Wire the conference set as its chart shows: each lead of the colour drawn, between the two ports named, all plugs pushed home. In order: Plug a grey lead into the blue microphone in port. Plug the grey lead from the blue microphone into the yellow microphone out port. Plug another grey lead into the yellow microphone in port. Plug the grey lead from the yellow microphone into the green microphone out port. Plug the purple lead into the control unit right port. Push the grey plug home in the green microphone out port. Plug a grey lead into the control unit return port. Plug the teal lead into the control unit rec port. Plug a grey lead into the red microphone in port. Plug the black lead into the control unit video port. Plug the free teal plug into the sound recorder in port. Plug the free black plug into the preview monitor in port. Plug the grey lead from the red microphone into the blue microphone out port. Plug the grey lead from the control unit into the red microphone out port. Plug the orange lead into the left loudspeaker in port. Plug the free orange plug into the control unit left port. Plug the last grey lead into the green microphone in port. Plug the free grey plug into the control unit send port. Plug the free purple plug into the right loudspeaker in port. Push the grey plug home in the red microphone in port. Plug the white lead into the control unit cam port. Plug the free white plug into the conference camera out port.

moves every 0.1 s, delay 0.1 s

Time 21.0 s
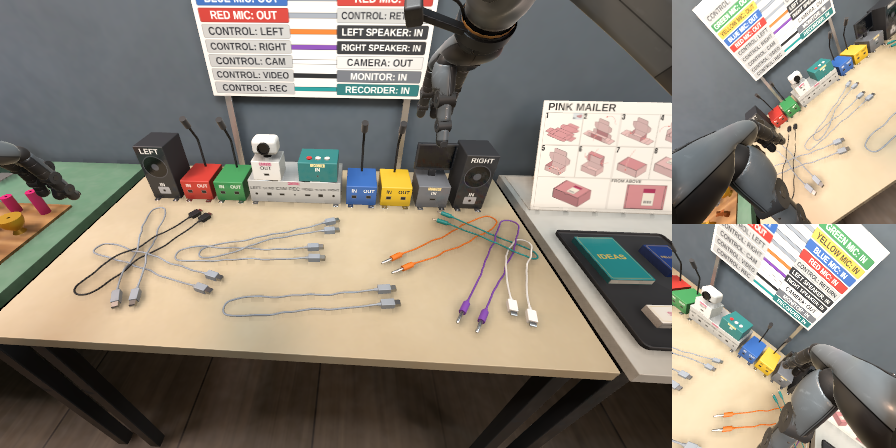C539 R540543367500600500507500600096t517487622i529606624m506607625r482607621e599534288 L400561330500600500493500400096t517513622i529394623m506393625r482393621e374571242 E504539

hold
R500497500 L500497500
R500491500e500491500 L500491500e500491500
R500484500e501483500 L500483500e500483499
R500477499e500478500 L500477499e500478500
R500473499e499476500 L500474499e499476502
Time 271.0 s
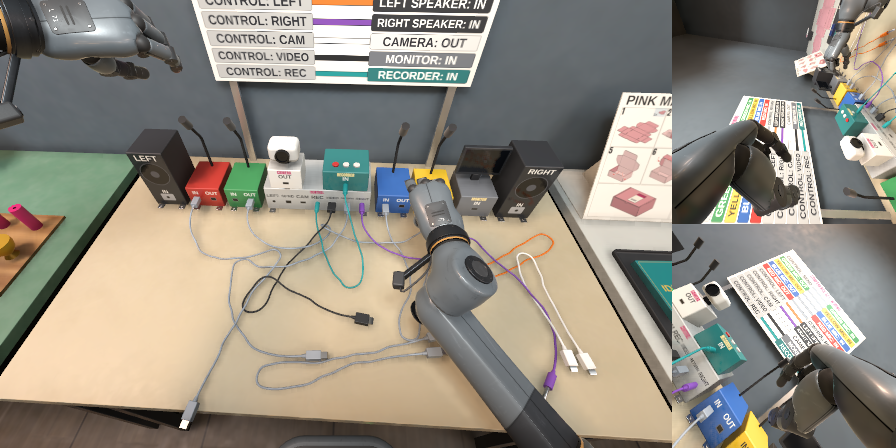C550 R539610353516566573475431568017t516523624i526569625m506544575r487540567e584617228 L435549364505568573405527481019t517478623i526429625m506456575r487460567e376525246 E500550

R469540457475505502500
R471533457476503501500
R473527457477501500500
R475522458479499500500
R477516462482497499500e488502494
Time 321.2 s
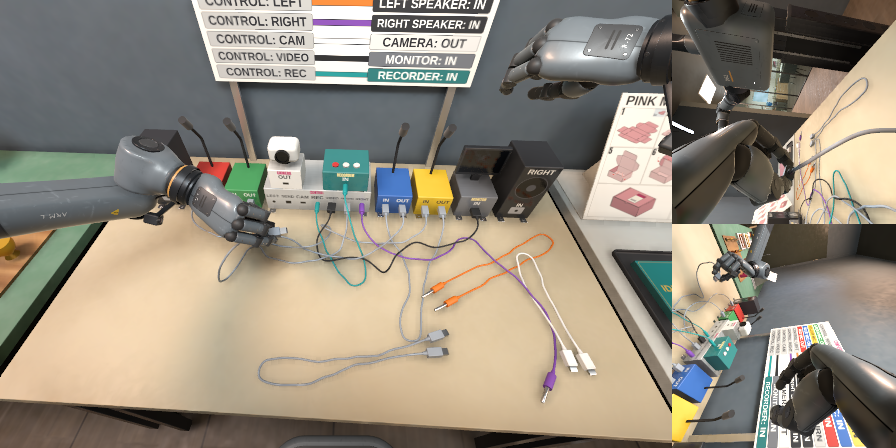C550 R570550355504568573408473530011t516527623i525565625m506544574r487541567e616511232 L468605333569568525445527579000t510463623i525441625m506455563r486457556e382543276 E500550

L474498531501481499500t506484495i499516494
L474501529501481500500t505486496i499515495
L474503526500481500500
L474506524500481500500t505483494i499517493
L473510521500481500500t505480493i498520492
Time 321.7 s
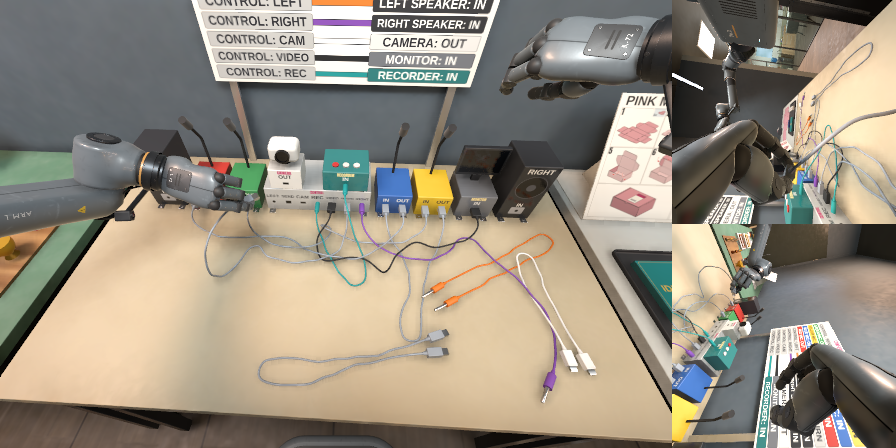C550 R570550355504568573408473530011t516527623i525565625m506544574r487541567e616511232 L454605351555568548420527554000t512464623i525441626m506455563r486457556e379543270 E500550

L473513519501481500500t506477491i498522490
L473516516501481500500t507475490i498524489
L472519514500480500500t508473489i498526487e496503490
L472521513500480500500t509474489e496503490
L472523512500481500500e496507491
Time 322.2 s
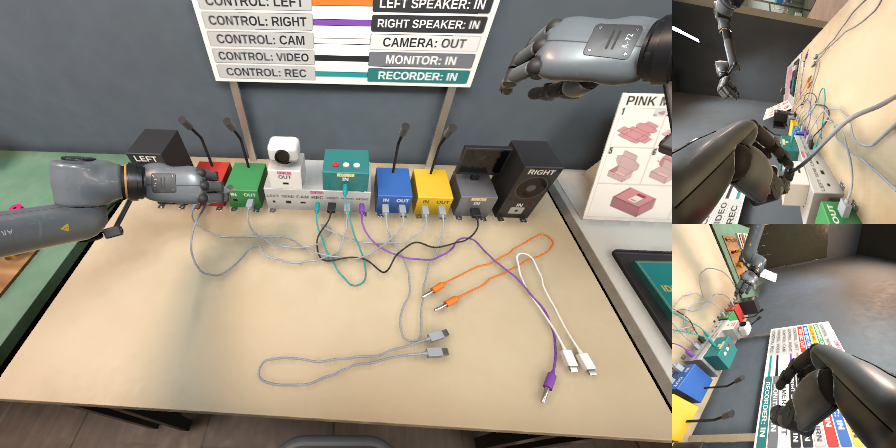C550 R570550355504568573408473530011t516527623i525565625m506544574r487541567e617511232 L438613362535568564406527522000t508462622i524442625m506455563r486457556e377544265 E500550

L472524511500481500500e496510491
L473525512500482500500
L476528514500483500500
L482530516500486501500t513476490
L490530516500492501500
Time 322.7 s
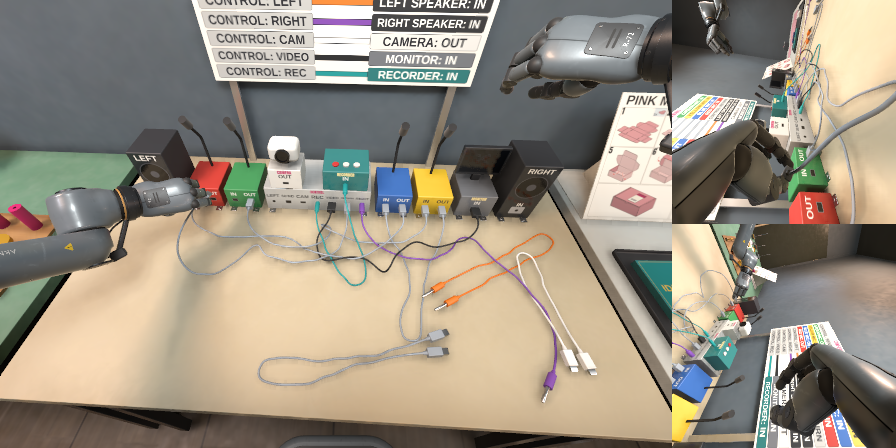C550 R570549355504568573408473530011t516527623i525565625m506544574r487541567e616511232 L423626370511568572404527489000t507461621i524442625m506455563r486457556e376551262 E500550

L497525515501497500500
L501520512
L502514508t512479492i498523489
L501508505t512481493i498521490
L501504503t511489497i499513495
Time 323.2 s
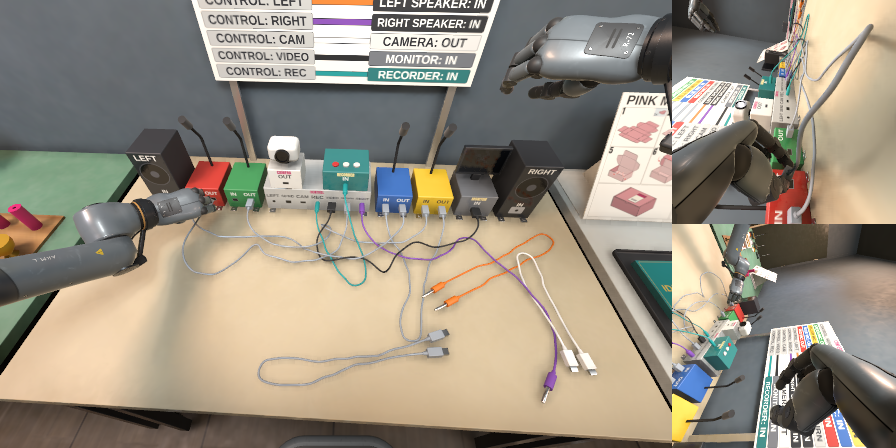C550 R570549355504568573408473530011t516527623i525565625m506544574r487541567e616511231 L420638377505568573405527482000t508461622i524442625m506455563r486457556e379562267 E500550

Li499512495
Lt509488497
L500500500t506487496
hold
hold
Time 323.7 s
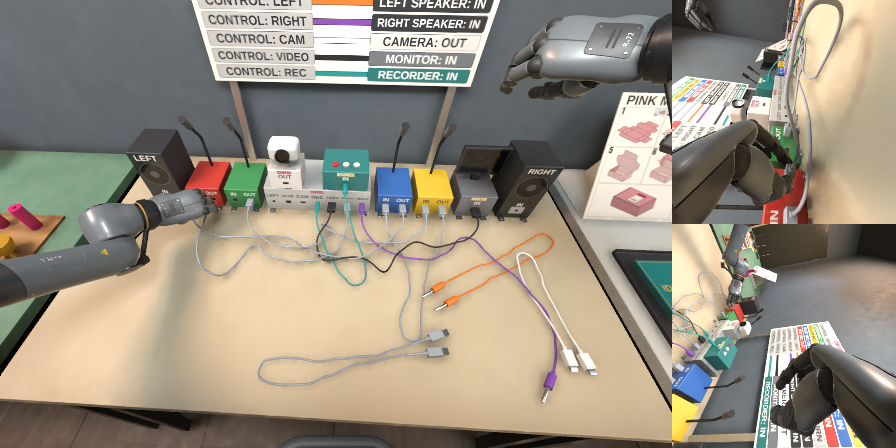C550 R570549355504568573408473530011t516527623i525565625m506544574r487541567e616511232 L420640378505568573405527482000t513465623i525440625m506455563r486457556e380563268 E500550

Lt503486496
hold
hold
hold
hold
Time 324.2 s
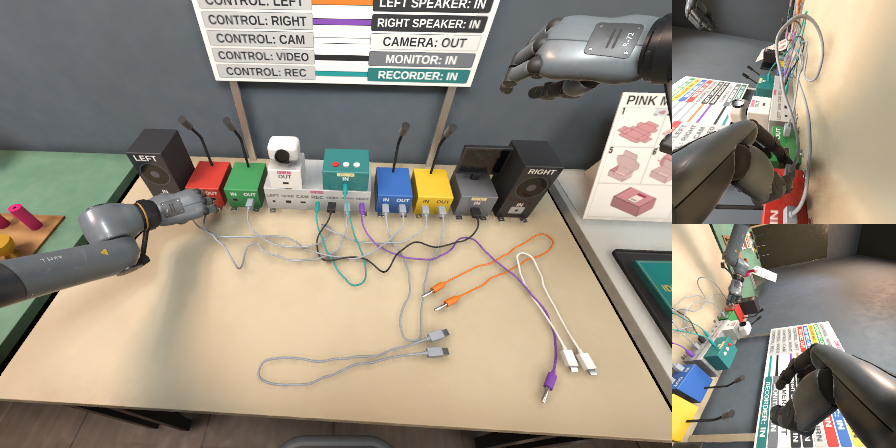C550 R570549355504568573408473530011t516527623i525565625m506544574r487541567e616511232 L420640378505568573405527482000t512464623i525440625m506455563r486457556e380563268 E500550

hold
hold
hold
hold
hold
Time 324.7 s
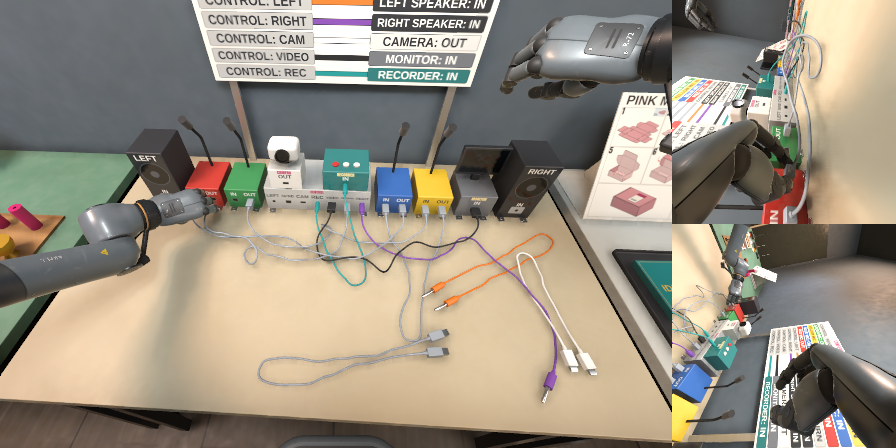C550 R570549355504568573408473530011t516527623i525565625m506544574r487541567e616511232 L420640378505568573405527482000t512464623i525440625m506455563r486457556e380563268 E500550

Lt503487496i499513496
L499501501500500497500
L498503504501500489500
L498503506501500487500
L499502506t505486496i499514495
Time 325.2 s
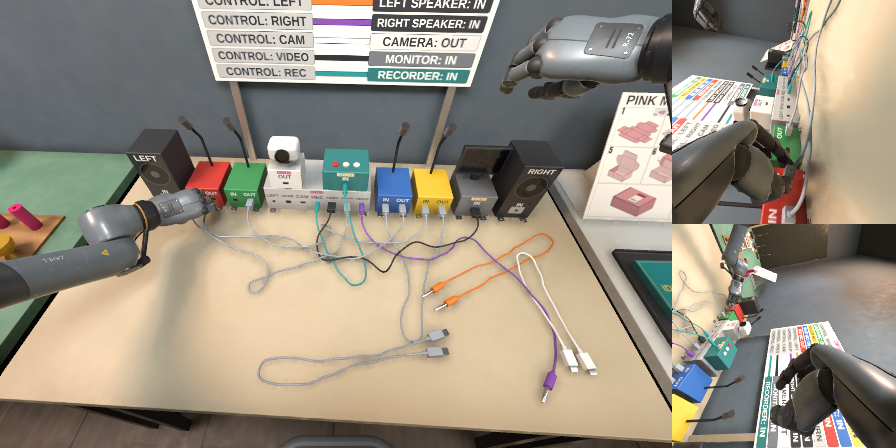C550 R570549355504568573408473530011t516527623i525565625m506544574r487541567e616511232 L420640379510567573408534482000t511464623i525440626m506455563r486457556e380565270 E500550

L500500507t504487496i499513495
L501500507
L501500507t504486495i499513495
Lt506482494i499515494
Lt506479492i499517493
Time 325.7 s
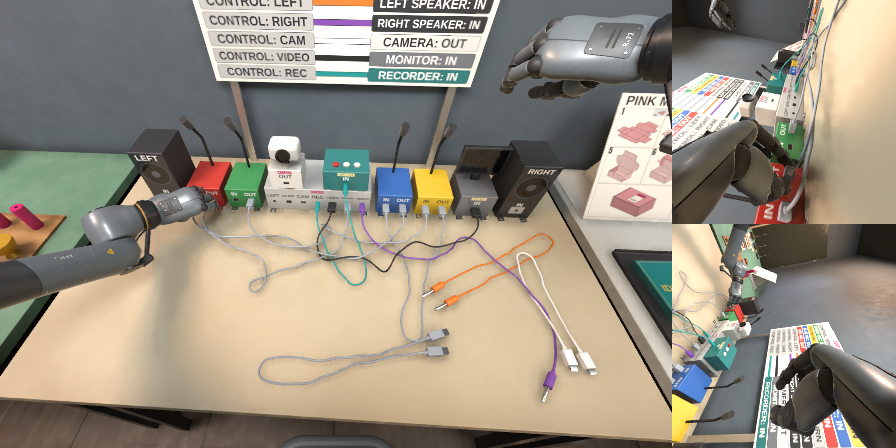C550 R570549356504568573408473529011t516527623i525565625m506544574r487541567e616511232 L420641381514566573410539482000t510464623i524442625m506455563r486457556e382567273 E500550

L501500506t507477491i499519492
R501501501 Lt507474490i498521491
Lt508472488i498523489
hold
Lt510472489
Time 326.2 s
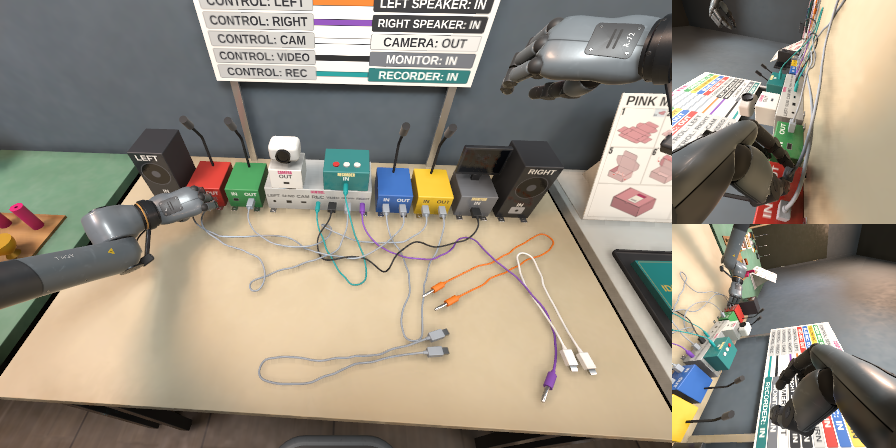C550 R570549355504568573408473529011t516527623i525565625m506544574r487541567e617511232 L420641382514567573410539482000t507464622i524444624m506455563r486457556e383567273 E500550

R500501502 Lt512474490
Lt514474490i498519491
hold
L502500502
L502499498
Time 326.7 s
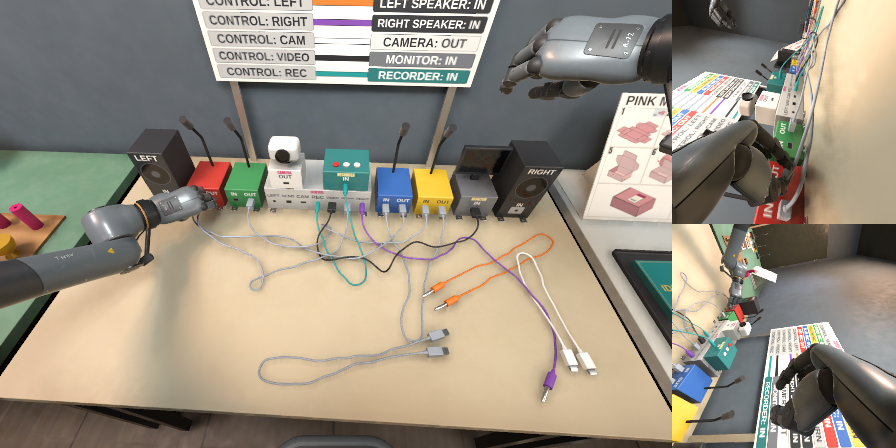C550 R570549355504568573408473530011t516527623i525565625m506544574r487541567e617511232 L420641382514567573410539482000t505463622i524446624m506455563r486457556e383567273 E500550

L502499495t515473490
L501500494
L499499495t514479493i499515493
R499499500 Lt513487497i499509497
L498500498t513488497
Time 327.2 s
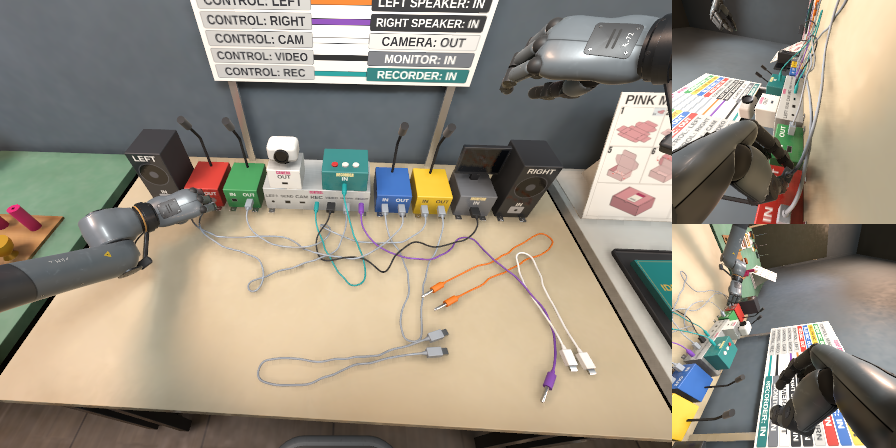C550 R570549355504568573408473530011t516527623i525565625m506544574r487541567e616511232 L420641379514566574410539482000t506461622i524443625m506455563r486457556e381566270 E500550

Li499512496
Lt507487496
hold
R500500499 L501500500
Lt504487496
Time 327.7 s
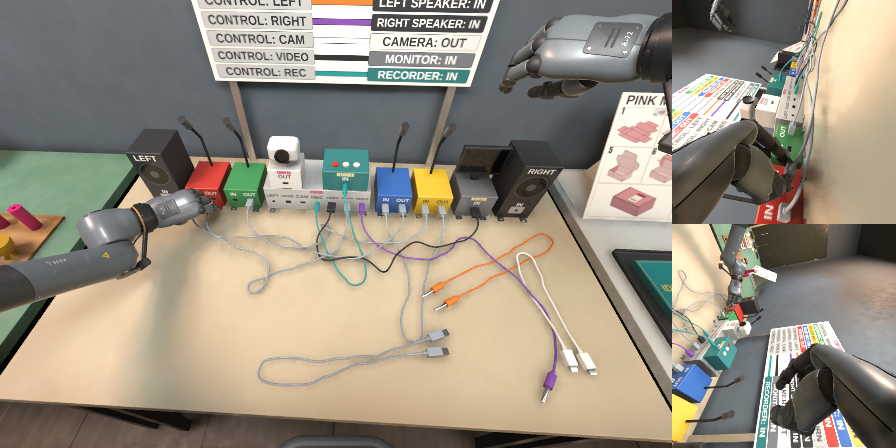C550 R570549356504568573408473530011t516527623i525565625m506544574r487541567e616511232 L419641379514566574410539482000t513463623i525439626m506455563r486457556e381566270 E500550

R501500499 L501500501500500499500
hold
hold
R500500500 L500499501497504499500
L499499502495507499500t503487496
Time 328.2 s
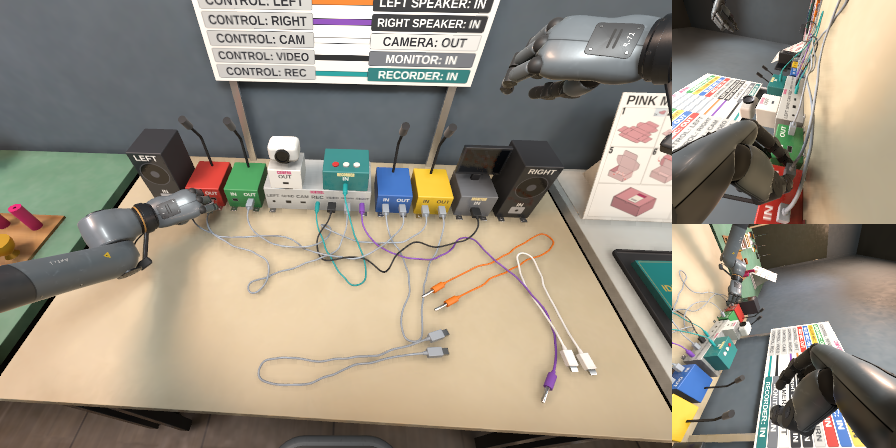C550 R570549355504568573408473530011t516527623i525565625m506544574r487541567e616511231 L420641379515566573410540482000t513463623i525439626m506455563r486457556e381566270 E500550

L499499504496506499500t503486495i499515494
L500500505t503487496i499514495
L500500505
L500500505
L501500505t505485495i499515494
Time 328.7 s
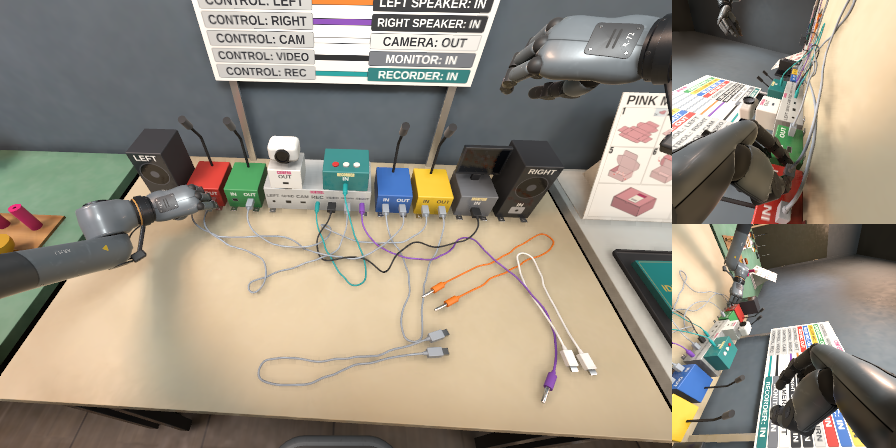C550 R570549355504568573408473530011t516527623i525565625m506544574r487541567e616511232 L420641380521570568409540487000t511463623i525440626m506455563r486457556e384565275 E500550

L501500505t506482493i499518493
L501500505t506479492i498520492
Lt507476490i498521491
Lt508474489i498523489
Lt509473488i498524488
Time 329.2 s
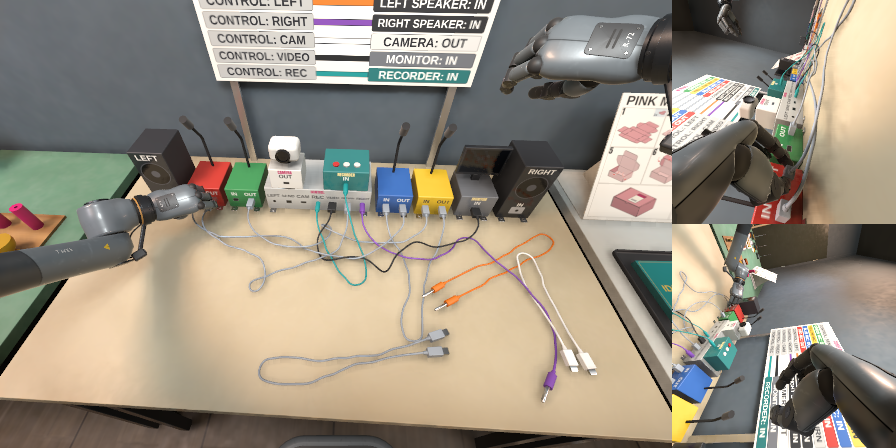C550 R570549355504568573408473530011t516527623i525565625m506544574r487541567e616511232 L420641381521570568409540487000t509463622i524442625m506455563r486457556e385565277 E500550

hold
Lt510474489i498523489
hold
L502499499
L502498495e496496495
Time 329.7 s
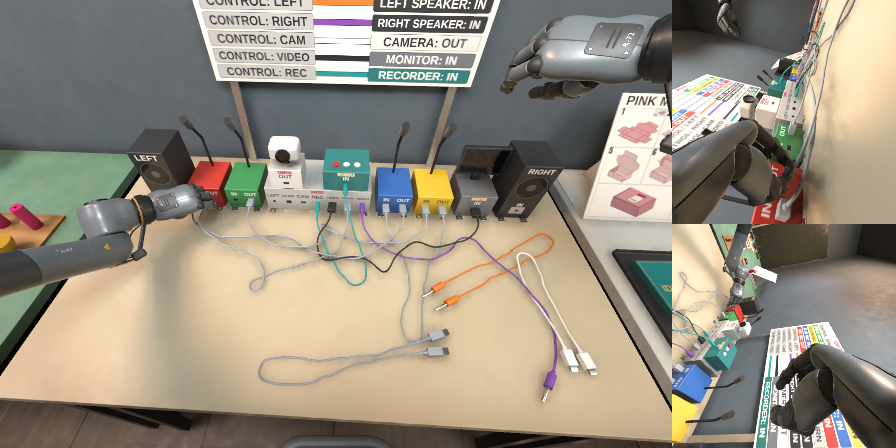C550 R570549355504568573408473530011t516527623i525565625m506544574r487541567e617511232 L419641381521570568409540487000t507462622i524443624m506455563r486457556e385565277 E500550

L501499493t513474489e496494495
L499499493t513480493i499516493
R499499499 L498500494t512488497i499509497
L499500497
R499500501 L499495499t509488497
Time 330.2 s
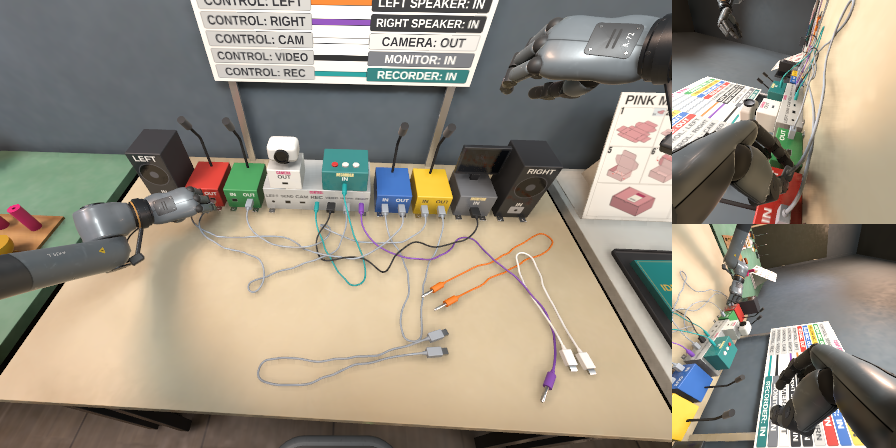C550 R570549355504568573408473530011t516527623i525565625m506544574r487541567e616511232 L419640378521570568409540487000t508462622i525441625m506455563r486457556e383563274 E500550

L500491499i499513495
L500492498
hold
L500499500
R501500500 L501500501
